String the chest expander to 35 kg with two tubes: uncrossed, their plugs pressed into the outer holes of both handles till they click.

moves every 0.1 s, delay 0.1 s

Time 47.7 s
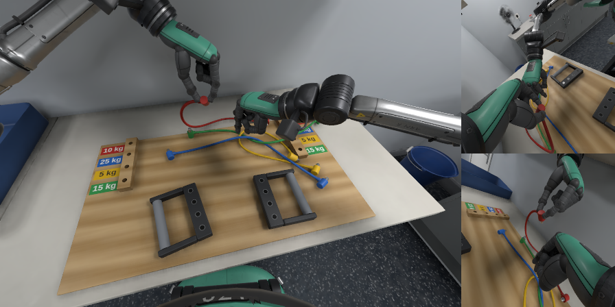C552 R510580332469594516430466563000t521544581i517548625m506543575r490540566l478539560e618544270 L489558332502599485400502502005t515467624i515438625m506455562r490457556l478459551e411540285

B496498500
B488494500
B477488500
B467483500
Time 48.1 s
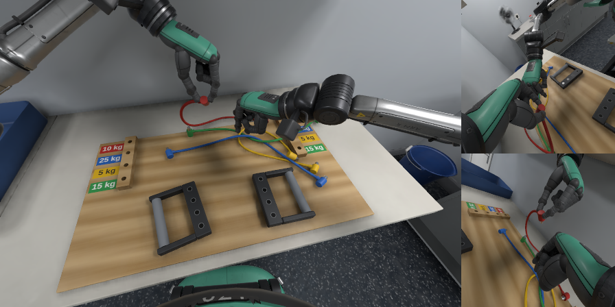C552 R511581331469594515430467563000t521544581i517548625m506543575r490540566l478539560e618543270 L489559332502599485400502502005t515467624i515438625m506455562r490457556l478459551e411540285

B458478500
L503497496 B451475500
B446473499
B444472499
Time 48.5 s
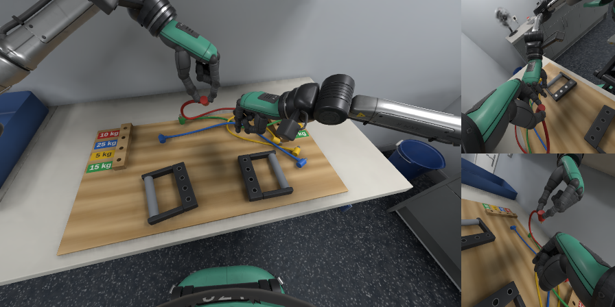C552 R510581332469594515430466563000t521544581i517548625m506543575r490540566l478539560e617543273 L489558332502599485400502502005t515467624i515438625m506455562r490457556l478459551e410540288

B444472500
B446473500
B451475500
B458478499
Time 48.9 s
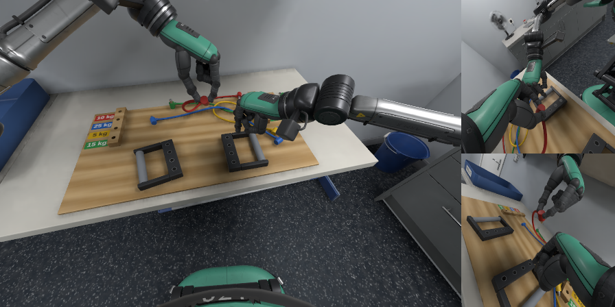C552 R510580332468594516430466563000t521544581i517548625m506543575r490540566l478539560e617544273 L489558332502599486400502502005t515467624i515438625m506455562r490457556l478459551e409540288

B466482500
B475488500
B486493500
hold
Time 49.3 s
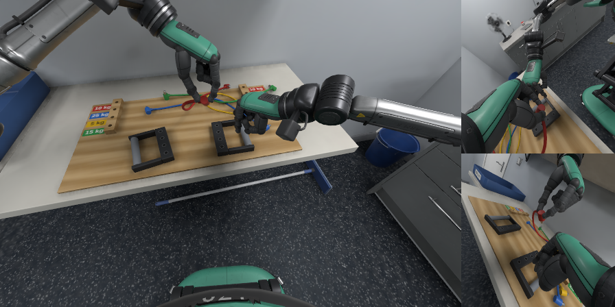C552 R510580332468593516430466563000t521544581i517548625m506543575r490540566l478539560e617544271 L489558332501599486400502502005t515467624i515438625m507455562r490457556l478459551e410540287

hold
hold
hold
hold
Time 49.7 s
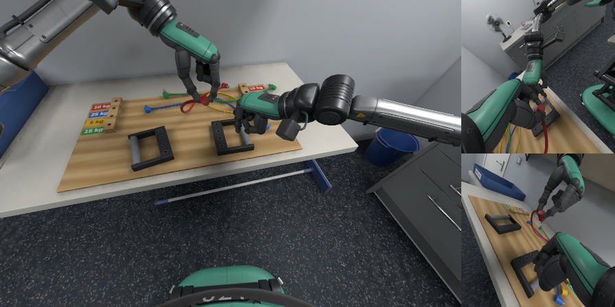C552 R510581332469594515430466563000t521544581i517548625m506543575r490540566l478539560e619543269 L489558332502599485400502502005t515467624i515438625m506455562r490457556l478459551e411540285

hold
hold
hold
hold
